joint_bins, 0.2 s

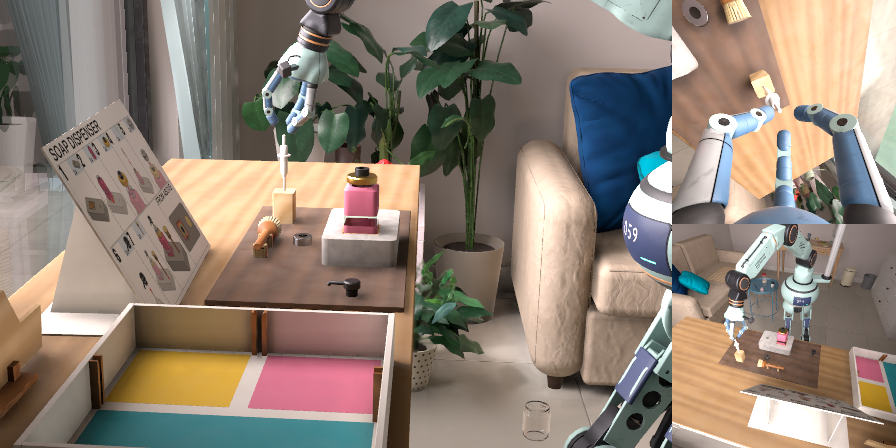R joints 35 48 64 6 42 26, 583 -421 204, 29 -20 -94, 39 -87 31, 28, tips 0 -22 147, 19 11 147, -19 11 147. Torso joints 288. Base. Camera 874 1455 537, -19 -94 -27, -98 20 1

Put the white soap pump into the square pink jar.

128 133 129 128 123 128 50 128 128 128 128 128 128 128 128 128 128 128 128 128
